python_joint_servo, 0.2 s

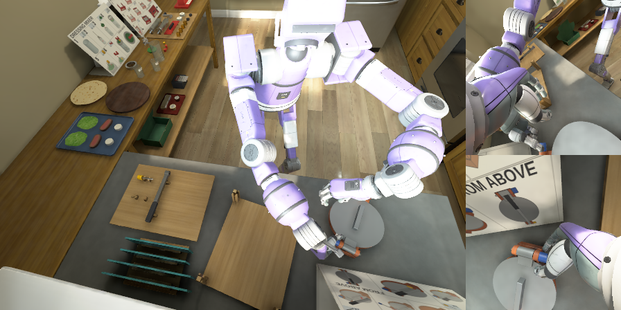R joints 94 -1 -49 32 69 -74 80, 633 69 809, -28 84 -47, 42 -33 -85, 25, tips 15 21 124, 15 78 125, 6 44 74, -10 40 65. L joints 109 36 -79 84 115 -76 -70, 514 68 921, 4 -4 -100, 37 93 -2, 31, tips 15 -24 124, 21 -70 125, 4 -70 126, -12 -70 122. Torso joints 384. Base. Camera 776 -255 1654, -55 0 -83, 11 99 -7
right.servo_j([1.634, -0.014, -0.862, 0.553, 1.197, -1.289, 1.397])
right.gripper.move(0.025)
right.move_thumb(0.015, 0.021, 0.124)
right.move_index(0.015, 0.078, 0.125)
right.move_middle(0.006, 0.044, 0.074)
right.move_ring(-0.010, 0.040, 0.065)
left.servo_j([1.908, 0.633, -1.385, 1.459, 2.013, -1.323, -1.219])
left.gripper.move(0.031)
left.move_thumb(0.015, -0.024, 0.124)
left.move_index(0.021, -0.070, 0.125)
left.move_middle(0.004, -0.070, 0.126)
left.move_ring(-0.012, -0.070, 0.122)
torso.move(0.384)
base.move(0.000, 0.000, 0.000)

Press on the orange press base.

right.servo_j([1.622, 0.053, -0.859, 0.716, 1.188, -1.341, 1.459])
right.gripper.move(0.024)
right.move_index(0.015, 0.076, 0.125)
right.move_middle(0.006, 0.043, 0.074)
right.move_ring(-0.010, 0.040, 0.066)
